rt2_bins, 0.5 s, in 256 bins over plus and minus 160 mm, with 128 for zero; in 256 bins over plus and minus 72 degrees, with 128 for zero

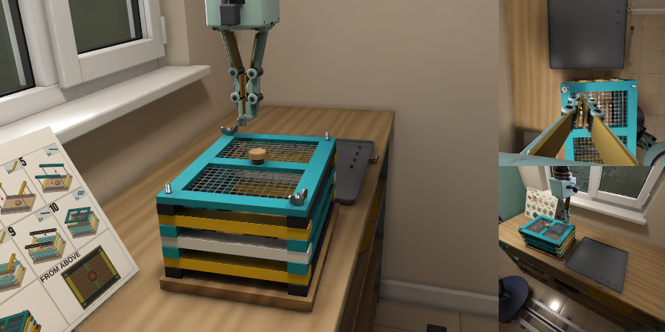R 751 -182 242, 1 -1 -100, -93 -36 0, 2. Base. Camera 31 433 492, 71 -60 -37, -66 -75 -5

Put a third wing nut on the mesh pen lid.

0 110 207 128 128 127 164 255 128 128 128
